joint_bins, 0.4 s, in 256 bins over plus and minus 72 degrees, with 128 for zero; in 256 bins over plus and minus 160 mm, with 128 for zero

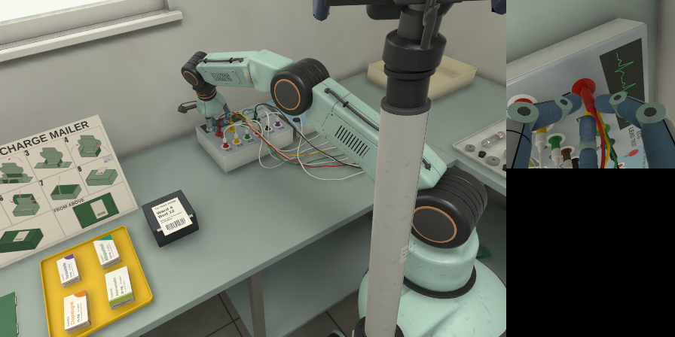R joints -17 54 43 -21 67 72, 694 143 119, 24 -23 -94, 62 -71 33, 16, tips 0 -19 146, 13 6 145, -14 4 145. Torso joints 269. Base. Camera -252 528 785, 67 -36 -65, -52 -85 -6

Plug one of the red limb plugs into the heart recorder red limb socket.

132 134 113 143 140 118 39 128 128 128 130 130 128 126 131 129 128 128 128 128
